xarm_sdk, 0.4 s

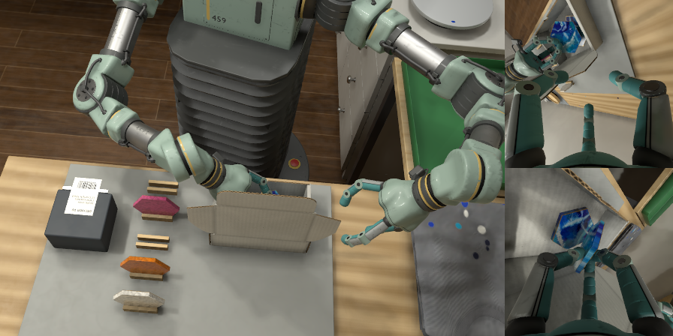R 459 197 899, -18 69 -71, -18 68 71, 4, tips 0 -15 147, 6 4 145, -5 4 146. L 501 379 1024, 14 -53 -83, -21 81 -55, 69, tips 0 43 147, 37 -22 147, -37 -21 147. Camera 948 272 1854, -51 -12 -85, -31 95 6
right.set_servo_cartesian([459.1, 196.9, 898.8, 134.8, -0.3, -165.4])
right.set_gripper_position(24)
right.move_thumb(0.0, -15.4, 146.7)
right.move_index(6.2, 4.5, 145.4)
right.move_middle(-5.4, 4.5, 145.9)
left.set_servo_cartesian([500.9, 379.4, 1024.4, -146.5, -0.3, -165.3])
left.set_gripper_position(415)
left.move_thumb(0.0, 42.7, 146.7)
left.move_index(37.0, -21.5, 146.6)
left.move_middle(-36.9, -21.4, 146.6)

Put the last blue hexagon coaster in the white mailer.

right.set_servo_cartesian([458.1, 198.0, 886.6, 134.8, -0.2, -165.4])
right.set_gripper_position(0)
right.move_thumb(0.0, -1.6, 140.0)
right.move_index(-7.8, -4.6, 136.1)
right.move_middle(8.7, -4.7, 136.5)
left.set_servo_cartesian([500.9, 379.1, 1024.6, -146.5, -0.3, -165.4])
left.set_gripper_position(418)
left.move_thumb(0.0, 42.5, 146.4)
left.move_index(37.3, -21.8, 146.7)
left.move_middle(-37.2, -21.6, 146.7)
